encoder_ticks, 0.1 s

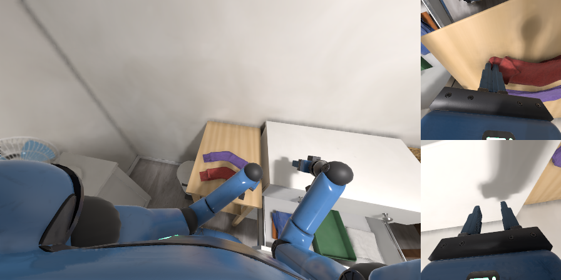R joints 23 5 129 13 -101 -16, 507 -342 457, 59 0 -81, 1 100 0, 44. L joints -47 15 96 -6 -104 17, 414 -109 313, 15 -2 -99, 47 88 5, 4. Torso joints 697. Base. Head 11 52. Camera 103 15 1054, 61 12 -78, 20 -98 0
2310,2107,3521,2199,903,1865,44,1517,2217,3136,1985,870,2243,4,697,0,0,2048,2178,2635

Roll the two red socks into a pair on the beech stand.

2309,2108,3520,2198,903,1866,44,1519,2215,3132,1985,873,2240,5,697,0,0,2048,2179,2635
